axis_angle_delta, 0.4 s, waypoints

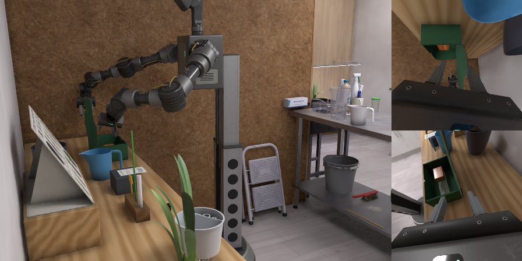R 675 -259 207, -5 80 -60, 100 7 0, 50. L 557 198 209, 27 -76 -59, 96 15 24, 51. Base. Camera 500 2040 624, -20 -95 -23, -98 21 -2

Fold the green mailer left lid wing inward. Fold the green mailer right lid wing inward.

right position: 0.0 0.0 0.0
left position: 2.5 -1.8 -0.6; rotation: -0.48 0.68 0.55 18.2; gripper: 5.2
base: 0.0 0.0 0.0
